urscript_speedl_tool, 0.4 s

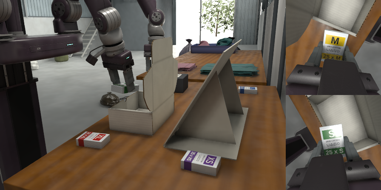R -72 197 834, 14 96 24, 78 4 -63, 53. L 48 198 1003, -3 99 -16, -98 0 22, 53. Base. Camera 330, -1 27 96, 100 4 0

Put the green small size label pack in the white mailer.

speedl(in_tool([-0.095, 0.134, -0.017, 0.13, 0.21, -0.59]), a=5) # right
rq_move(132) # right
speedl(in_tool([0.187, 0.020, 0.041, -0.06, 0.00, 0.39]), a=5) # left
rq_move(133) # left
set_base([0.000, 0.000, 0.000])
